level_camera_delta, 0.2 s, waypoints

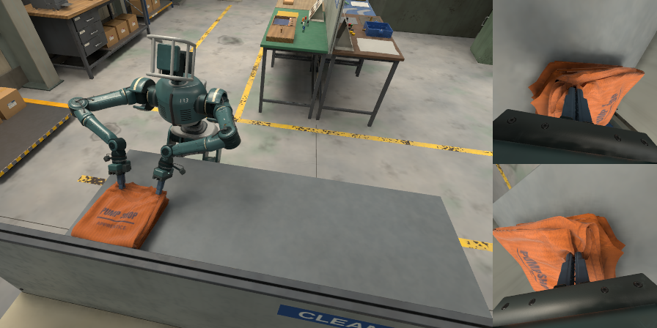R -584 1022 871, 2 86 -51, 20 50 84, 4. L -393 1015 834, -27 82 -51, -21 -57 -80, 2. Base. Camera 1906, 2 70 72, 100 -3 0

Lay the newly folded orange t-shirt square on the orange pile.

R502490505491499502501 L501491504495500501498 B500500500
